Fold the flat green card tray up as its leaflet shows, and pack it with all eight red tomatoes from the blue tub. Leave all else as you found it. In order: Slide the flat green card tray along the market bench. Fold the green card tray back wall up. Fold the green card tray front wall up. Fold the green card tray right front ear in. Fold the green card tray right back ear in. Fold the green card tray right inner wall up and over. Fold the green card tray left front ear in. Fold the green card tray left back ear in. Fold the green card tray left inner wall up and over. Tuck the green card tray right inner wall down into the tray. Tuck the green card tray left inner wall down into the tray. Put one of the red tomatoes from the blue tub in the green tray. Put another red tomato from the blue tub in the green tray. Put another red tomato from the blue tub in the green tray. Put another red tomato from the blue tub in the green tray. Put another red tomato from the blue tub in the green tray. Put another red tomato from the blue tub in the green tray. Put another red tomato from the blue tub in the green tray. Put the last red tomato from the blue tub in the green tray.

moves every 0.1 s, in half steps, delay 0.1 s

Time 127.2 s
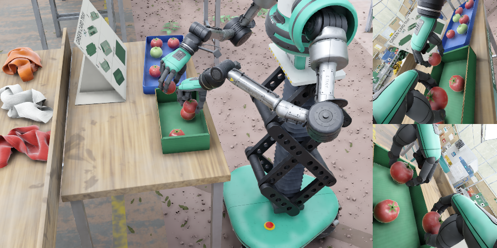C538 R481724594466594495446475420043t515517624i524575625m507575625r490543556l478542551e548716685 L498723564483598498574512434043t515483624i523425625m507425625r490458556l478458551e590692499

hold
hold
hold
L501500498
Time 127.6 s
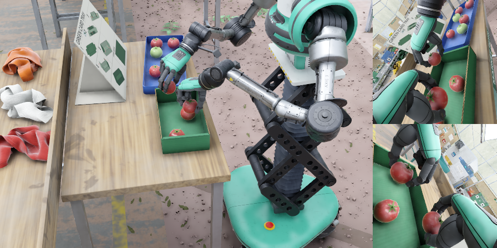C538 R481724594466594494446475420043t515517624i524575625m507575625r490543556l478542551e548716685 L498723564483599498574511434043t515483624i523425625m507425625r490458556l478458551e590692500

hold
hold
hold
R499530502 L499528502
R499560504501502498500 L497558505
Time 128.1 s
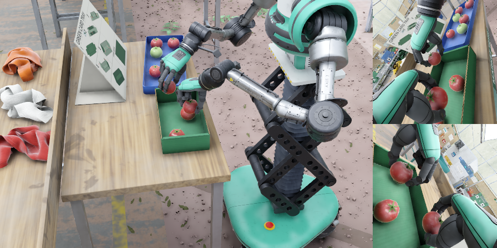C538 R481724594466594494446475420043t515517624i524575625m507575625r490543556l478542551e548716685 L498723564483599498574511434043t515483624i523425625m507425625r490458556l478458551e591691499

R499576504 L497574505
R499570502 L499570502
R501562502 L501558502
R502546501 L501542502
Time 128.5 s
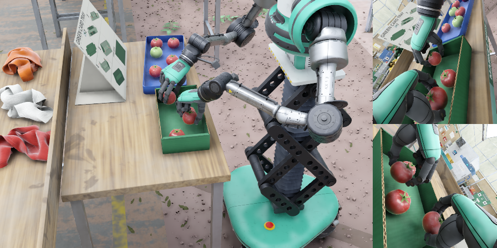C538 R481737594467594495445476420043t515517624i524575625m507575625r490543556l478542551e553718686 L497737564483599497574511434043t515483624i523425625m507425625r490458556l478458551e592696502

R502524501 L500522500
L500508500
L502502499500498500500
hold
